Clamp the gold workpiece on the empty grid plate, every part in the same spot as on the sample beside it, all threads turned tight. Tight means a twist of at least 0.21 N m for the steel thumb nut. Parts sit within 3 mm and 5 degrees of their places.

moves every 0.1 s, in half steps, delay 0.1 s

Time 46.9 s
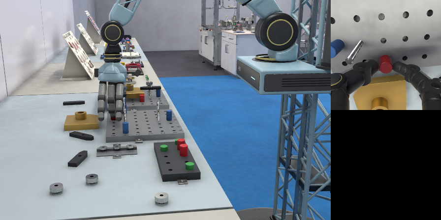C515 R454592587499600494500494400023t500476676i530599675m500522678r470596675e522430609

R504434497i500515491m500501500r500518490
R513428473i500518488r500520488
R531436446501500498500i500513490r500517488
R547462420i500509492r500511492e542472452
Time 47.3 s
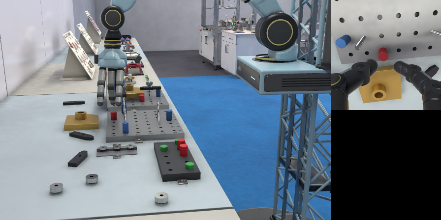C515 R455579585498600494499494400027t500474676i530613667m500524678r470612667e531423609

R555486404503500499500i500508493r500507494e531482442
R559500395t500499500i500507494
R561500396503500499500
R563500397i500504496
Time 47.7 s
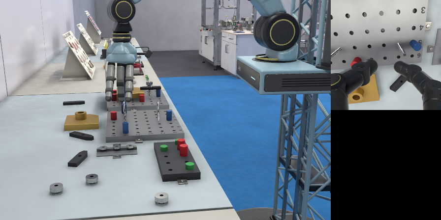C515 R466574565499600495500495400027t500474676i530621660m500524678r470621660e538418598

R561500396503500499500i500502498r500503497
R561500396r500503497
R561500396501500498500i500503497r500503497
R561502396501500498500r500507494
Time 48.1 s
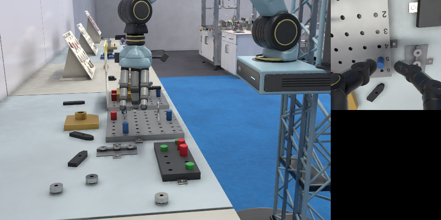C515 R479574543499600498499498400028t500473676i530622659m500524678r470618663e543417586

R559506395501500498500
R558514397r500508493
R557526403503500499500i500504496r500503497
R545544424
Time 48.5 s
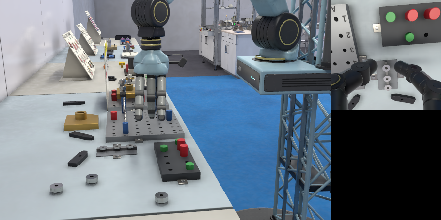C515 R492576520500600499499499400028t500473676i530622659m500524678r470624657e546418574

R531558446
R515554474
R505540494
R502526501
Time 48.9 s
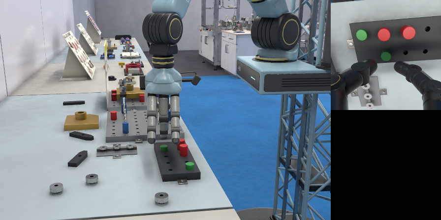C515 R500586508500600501499501400028t500473676i530622659m500524678r470625657e543425562

R499516502
hold
hold
hold
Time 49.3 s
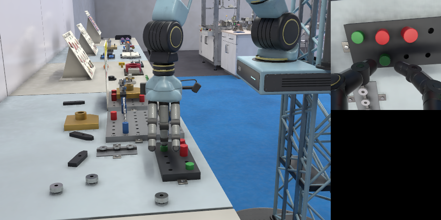C515 R500590507500600500499500400028t500473676i530622659m500524678r470625657e541427561

hold
R502504501
R501508503
R499522502
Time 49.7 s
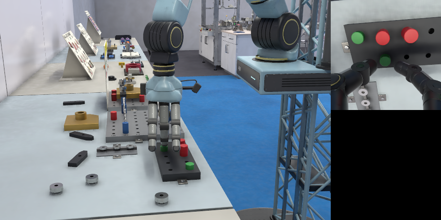C515 R500591508500600500499500400028t500473676i530622659m500524678r470625657e541427561

R500532500
R500528500
R500514500
hold
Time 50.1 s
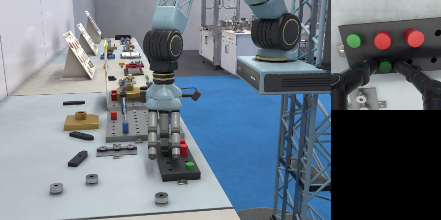C515 R500596508500600500499500400028t500473676i530622659m500524678r470625657e538430558

R500502500
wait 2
Rt500503500i500503498m500496500
R500504500t500505500m500495500
Rm500495500
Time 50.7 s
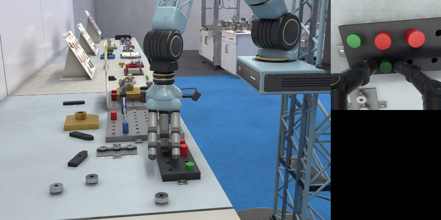C515 R500596508500600500499500400025t500474676i530623658m500523678r470625657e538430558

Rt500505500m500495500
Rt500505500m500499500
Rt500502500
Rt500502499i500499501m500495498r500499501
Rt500505498i500494505m500490496r500493506
